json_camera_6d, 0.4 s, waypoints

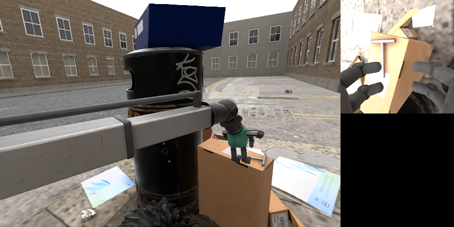R 309 161 682, 50 70 51, -42 71 -56, 45, tips 19 -30 131, 18 31 131, -18 30 131, -18 -30 131. Camera 951, -4 -97 -24
{"arm": {"position": [0.309, 0.161, 0.682], "rotation": [0.754, -0.070, -0.653, -0.422, 0.710, -0.564], "gripper": 0.045, "thumb": [0.019, -0.030, 0.131], "index": [0.018, 0.031, 0.131], "middle": [-0.018, 0.030, 0.131], "ring": [-0.018, -0.030, 0.131]}}

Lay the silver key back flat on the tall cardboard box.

{"done": true}
